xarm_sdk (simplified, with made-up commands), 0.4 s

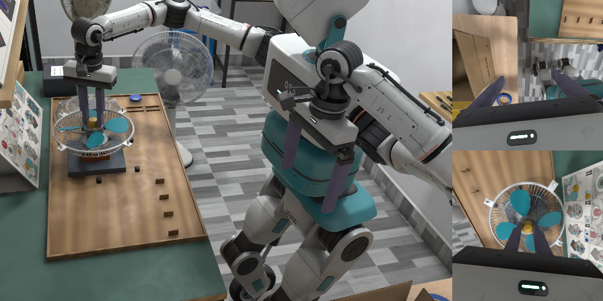R 562 -318 146, 1 0 -100, 84 -55 1, 30. L 281 279 307, 0 0 -100, 0 -100 0, 128. Base. Camera 788 804 865, -42 -70 -58, -89 45 10
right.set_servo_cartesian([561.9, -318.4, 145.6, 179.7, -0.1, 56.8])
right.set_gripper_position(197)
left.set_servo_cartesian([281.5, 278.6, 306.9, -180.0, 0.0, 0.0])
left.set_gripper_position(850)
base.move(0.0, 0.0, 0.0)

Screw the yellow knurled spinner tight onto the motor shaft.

right.set_servo_cartesian([561.0, -318.5, 145.6, 180.2, -0.1, 54.0])
right.set_gripper_position(277)
left.set_servo_cartesian([281.2, 278.5, 307.0, -180.0, 0.0, 0.0])
base.move(-0.1, 0.0, 0.0)
